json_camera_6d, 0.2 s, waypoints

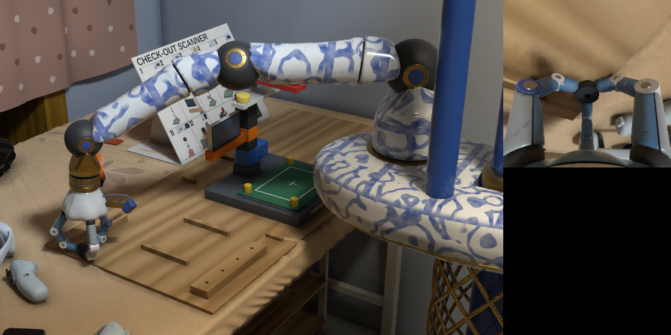R -340 173 1584, -7 91 41, -55 30 -78, 30, tips 0 -23 132, 20 11 132, -20 12 132. Base. Camera 829, -1 -91 -42
{"arm": {"position": [-0.340, 0.173, 1.584], "rotation": [0.829, 0.282, -0.483, -0.554, 0.301, -0.776], "gripper": 0.030, "thumb": [0.000, -0.023, 0.132], "index": [0.020, 0.011, 0.132], "middle": [-0.020, 0.012, 0.132]}, "base": [0.000, 0.000, 0.000]}

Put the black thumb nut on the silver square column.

{"arm": {"position": [-0.340, 0.173, 1.584], "rotation": [0.829, 0.283, -0.482, -0.554, 0.300, -0.777], "gripper": 0.030, "thumb": [0.000, -0.025, 0.132], "index": [0.020, 0.011, 0.133], "middle": [-0.020, 0.012, 0.133]}, "base": [0.000, 0.000, 0.000]}
